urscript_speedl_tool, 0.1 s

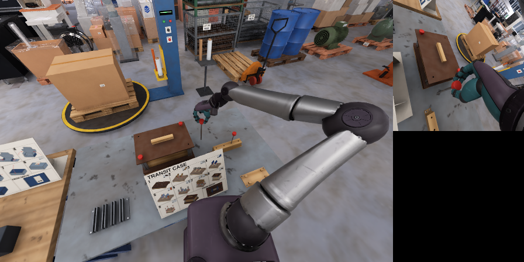R 26 528 504, 0 100 1, -90 0 43, 19, tips 15 28 124, 24 61 126, 6 63 125, -10 43 56, -22 42 51. Base. Camera 1701, 0 77 63, 100 0 0

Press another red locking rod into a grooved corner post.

speedl(in_tool([0.104, 0.130, 0.013, 0.01, -0.01, -0.21]), a=5)
rq_move(243)
set_thumb([0.000, 0.000, 0.000])
set_index([0.000, 0.000, 0.000])
set_middle([0.000, 0.000, 0.000])
set_ring([0.000, 0.000, 0.000])
set_little([0.000, 0.000, 0.000])
set_base([0.000, 0.000, 0.00])
